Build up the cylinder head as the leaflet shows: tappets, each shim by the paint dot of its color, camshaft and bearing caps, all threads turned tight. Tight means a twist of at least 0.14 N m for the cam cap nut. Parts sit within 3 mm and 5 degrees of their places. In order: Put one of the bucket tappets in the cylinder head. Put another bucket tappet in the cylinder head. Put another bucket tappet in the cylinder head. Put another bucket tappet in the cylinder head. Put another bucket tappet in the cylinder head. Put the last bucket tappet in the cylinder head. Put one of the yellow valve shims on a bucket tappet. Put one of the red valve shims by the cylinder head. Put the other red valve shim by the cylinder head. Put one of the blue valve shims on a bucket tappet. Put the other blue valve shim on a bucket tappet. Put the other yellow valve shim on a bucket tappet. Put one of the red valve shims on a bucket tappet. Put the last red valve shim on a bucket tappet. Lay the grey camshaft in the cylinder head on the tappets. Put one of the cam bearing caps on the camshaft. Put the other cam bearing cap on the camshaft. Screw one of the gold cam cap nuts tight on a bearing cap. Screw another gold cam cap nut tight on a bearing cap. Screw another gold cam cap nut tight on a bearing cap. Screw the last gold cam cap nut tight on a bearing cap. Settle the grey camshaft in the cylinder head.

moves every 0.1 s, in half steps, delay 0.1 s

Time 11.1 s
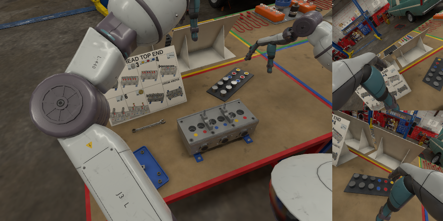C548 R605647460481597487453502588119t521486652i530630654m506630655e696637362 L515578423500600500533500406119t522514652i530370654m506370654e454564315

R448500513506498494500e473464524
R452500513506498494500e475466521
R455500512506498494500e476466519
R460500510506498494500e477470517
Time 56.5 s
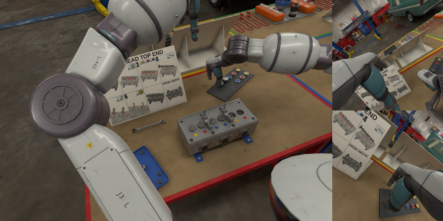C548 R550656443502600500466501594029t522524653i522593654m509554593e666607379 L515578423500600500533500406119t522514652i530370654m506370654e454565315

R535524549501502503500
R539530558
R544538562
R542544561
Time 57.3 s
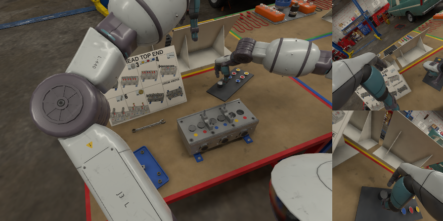C548 R564671463500600500467500594029t522524653i522593654m509554593e672615378 L515578423500600500533500406119t522514652i530370654m506370654e454564315

R500500500
hold
hold
R500508500t500504500i501497500
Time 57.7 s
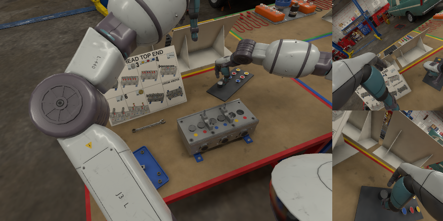C548 R564671463500600500467500594029t522524653i522593654m509554593e672616378 L515578423500600500533500406119t522514652i530370654m506370654e453564315

R500520500t500507500i501493500
R501526498t500510500i501490500
R500524500t500511500i501489500
R500516500t500499500i500499500
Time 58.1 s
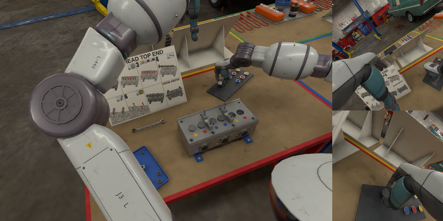C548 R564675463500600500467500594017t522532653i523585654m509554593e672618378 L515578423500600500533500406119t522514652i530370654m506370654e453564315

Rt500505499i500495499m500500498
Rt501513496i502487496m500500496
Rt502523493i504478493
R500492500t502521494m500500496
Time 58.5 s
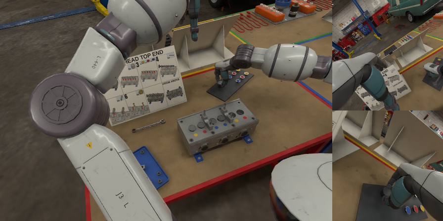C548 R564677463500600500467500594012t522535652i523581654m509554590e672619378 L515578423500600500533500406119t522514652i530370654m506370654e453564315

R500482500i503480494m500500496
R500466496m500500496e501482498
R502452488m500500496e505474496
R503444477m500500496e511476492
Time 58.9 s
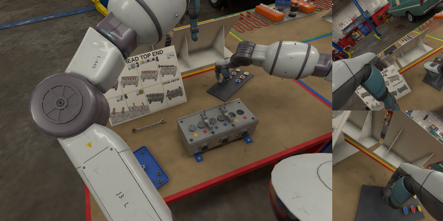C548 R565670462500600501467500594011t522536652i523580654m509554585e673615377 L515578423500600500533500406119t522514652i530370654m506370654e454564315

R504446463e517478489
R504454454m500500496
R505464453
R503466445
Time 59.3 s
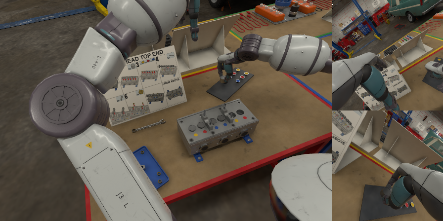C548 R565661454500600501467499594011t522536652i523580654m509554581e676612375 L515577423500600500533500406119t522514652i530370654m506370654e454564315

R499464429m500502498e526480482
R497462417e527476480
R497464410
R495470416
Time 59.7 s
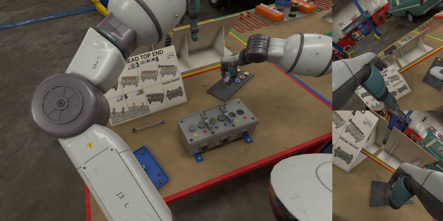C548 R565652436500600501467499594012t522536652i523580654m509556578e683608371 L515578423500600500533500406119t522514652i530370654m506370654e454565315

R495476429
R496482441
R495484443e506488494
R495482434e509484491
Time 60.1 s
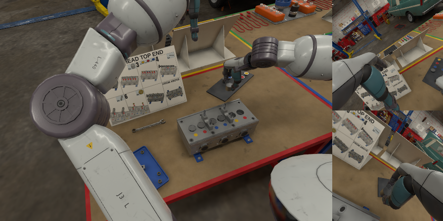C548 R565648421500600501467499594012t522536652i523580654m509556578e686606369 L515578423500600500533500406119t522514652i530370654m506370654e454564315

R493478421e507478490
R493478412
R493478412
R493486424
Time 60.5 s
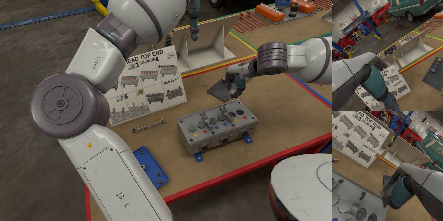C548 R563644405500600501467499594012t522536652i523580654m509556578e687603367 L515577423500600500533500406119t522514652i530370654m506370654e454565315

R493494437
R493506446e497490501
R493520451e495492502
R494532465
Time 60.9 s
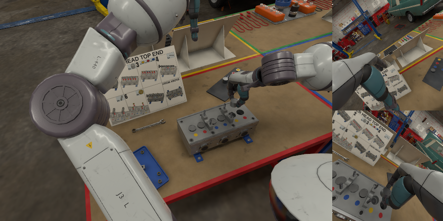C548 R562645390500600501467499594012t522536652i523580654m509556578e686601367 L515578423500600500533500406119t522514652i530370654m506370654e454564315

R496540482
R498530495497500501500
R500512500
R502502501
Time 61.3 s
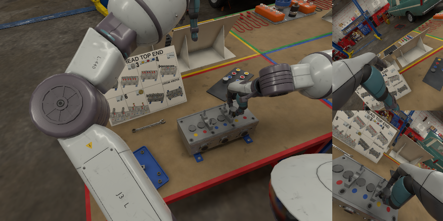C548 R561651388500600500467500594012t522536652i523580654m509556578e686603368 L515578423500600500533500406119t522514652i530370654m506370654e454565315

hold
hold
R496502498502500492500
R491506495506500480500
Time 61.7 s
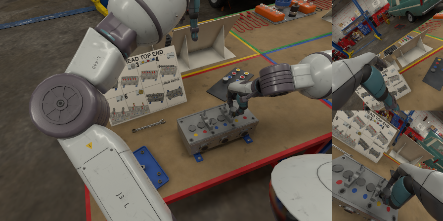C548 R562651388501600500467500594012t522536652i523580654m509556578e686603367 L515577423500600500533500406119t522514652i530370654m506370654e454564315

R488510496509500475500
R492510498
R496508498503500495500
R499504497
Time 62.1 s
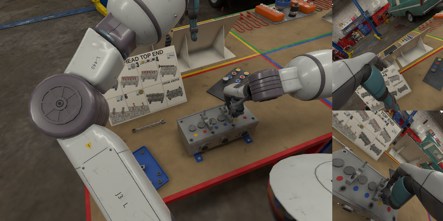C548 R560653387513599504467500594012t522536652i523580654m509556578e678600372 L514578423500600500533500406119t522514652i530370654m506370654e454564315

R499502497499500502500e503496499
R502504501494500515500t503520494e534512484
R507506504491500525500
R510506503494500520500
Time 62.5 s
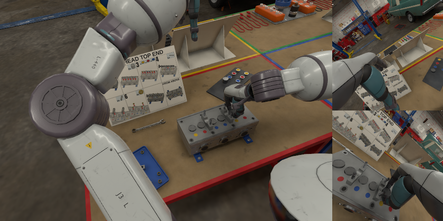C548 R560654387504600501467500594012t521536652i523580654m509556578e683603369 L515578423500600500533500406119t522514652i530370654m506370654e454565315

R506508501
R500508500
R498506499
hold
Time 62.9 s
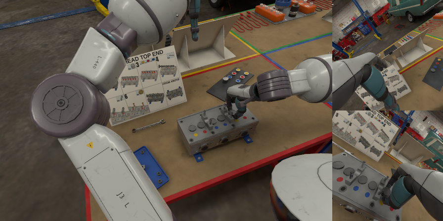C548 R561655388500600500467500594012t522536652i523581654m509556578e686605368 L515578423500600500533500406119t522514652i530370654m506370654e454564315

hold
Ri503481495
Rt501509498i501491498
Rt499500500i500499500
